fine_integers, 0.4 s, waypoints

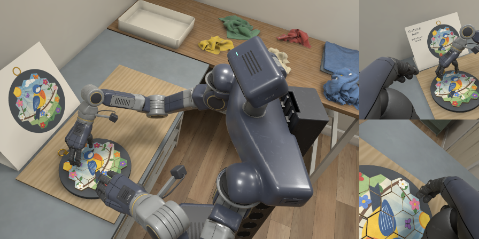R 565 -79 100, -1 0 -100, 40 92 -1, 78, tips 15 0 125, 24 93 125, 7 94 125, -10 40 62, -22 40 56. L 377 217 384, -2 -50 -87, -89 41 -21, 96, tips 15 12 123, 21 -106 124, 4 -106 125, -13 -107 122, -28 -104 102. Base. Camera 345 646 1122, -11 -67 -73, -99 2 13
56533,-7910,10005,-6410,-30618,106,7835,1463,27,12463,2390,9349,12543,687,9374,12506,-978,4013,6217,-2182,4035,5550,37720,21687,38442,14393,-23831,6235,9600,1505,1200,12308,2110,-10566,12423,401,-10620,12530,-1254,-10690,12154,-2815,-10437,10222,0,0,0

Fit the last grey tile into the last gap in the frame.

51713,-9201,16737,-6392,-30588,113,8155,1475,-138,12447,2385,9460,12530,683,9504,12495,-987,4059,6404,-2182,4046,5751,37726,21698,38439,14399,-23839,6224,9600,1501,1198,12309,2112,-10566,12424,401,-10620,12530,-1257,-10690,12154,-2817,-10436,10223,-50,-9,-2
